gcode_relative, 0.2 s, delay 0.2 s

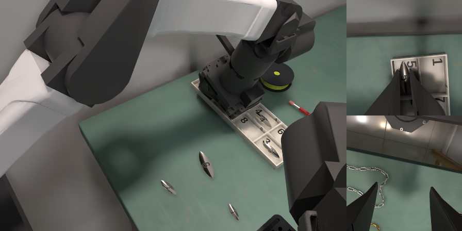R 268 -7 983, 0 2 -100, -5 100 2, 75. L 548 351 838, 0 30 -95, 100 -1 0, 15. Camera 214 20 1338, 38 48 -79, 81 -59 2

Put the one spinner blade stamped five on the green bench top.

T2 G91 G1 X-1.6 Y0.1 Z20.0 A-0.1 B-1.0 C0.1 S13.9
